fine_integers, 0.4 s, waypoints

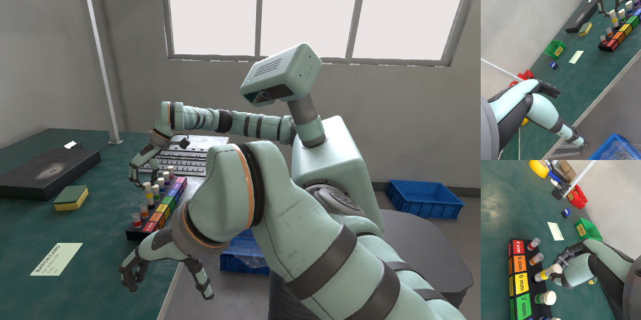R 595 86 112, 0 0 -100, 72 69 0, 14, tips 13 26 104, 20 53 105, 5 53 105. L 355 434 194, 0 0 -100, -100 0 0, 81, tips 13 10 103, 18 -89 104, 3 -90 105. Base. Camera 224 648 494, 17 -88 -44, -98 -19 1
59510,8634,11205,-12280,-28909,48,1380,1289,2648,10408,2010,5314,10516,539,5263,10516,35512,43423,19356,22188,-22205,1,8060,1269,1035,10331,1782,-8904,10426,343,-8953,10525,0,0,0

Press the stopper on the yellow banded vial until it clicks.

59385,8510,11499,-12435,-29274,-461,0,1381,3895,10014,1896,4649,10326,517,4629,10285,35526,43428,19347,22189,-22207,0,8060,1269,1034,10330,1782,-8904,10426,343,-8953,10525,6,-7,-4
